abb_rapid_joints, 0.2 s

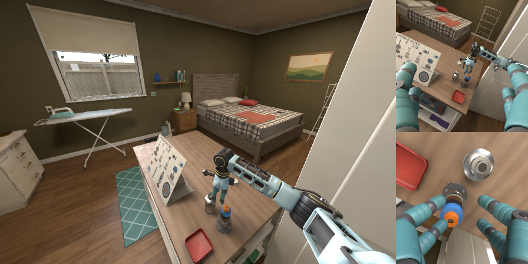R joints 43 51 -39 93 62 -101 75, 497 -329 975, 1 0 -100, 66 -75 1, 40, tips 19 -28 131, 19 28 131, -19 28 131, -19 -28 131. L joints 40 48 17 128 -69 85 -76, 379 182 1381, 41 -87 -27, -83 -48 28, 112, tips 19 66 131, 19 -66 131, -19 -66 131, -19 66 131. Torso joints 783. Base. Camera 137 -40 1517, 82 -39 -42, -43 -90 0
T_ROB_R: MoveAbsJ [42.7,51.2,-38.7,93.2,62.2,-100.9,75.1], vmax, fine, tool0;
T_ROB_R: g_MoveTo 39.6;
T_ROB_R: Set_thumb [18.6,-27.9,131.4];
T_ROB_R: Set_index [18.6,27.9,130.8];
T_ROB_R: Set_middle [-18.6,28.4,131.2];
T_ROB_R: Set_ring [-18.6,-27.9,130.8];
T_ROB_L: MoveAbsJ [40.4,48.0,17.2,127.9,-69.5,84.6,-76.3], vmax, fine, tool0;
T_ROB_L: g_MoveTo 111.7;
T_ROB_L: Set_thumb [18.6,66.1,131.0];
T_ROB_L: Set_index [18.6,-66.2,131.0];
T_ROB_L: Set_middle [-18.6,-66.2,131.0];
T_ROB_L: Set_ring [-18.6,66.2,131.0];
Set_torso [782.9];
Set_base [0.0,0.0,0.0];

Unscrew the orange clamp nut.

T_ROB_R: MoveAbsJ [34.0,54.1,-31.8,101.6,62.4,-102.5,112.8], vmax, fine, tool0;
T_ROB_R: g_MoveTo 39.7;
T_ROB_R: Set_index [18.6,28.3,131.6];
T_ROB_R: Set_middle [-18.6,28.4,131.3];
T_ROB_R: Set_ring [-18.6,-28.3,131.6];
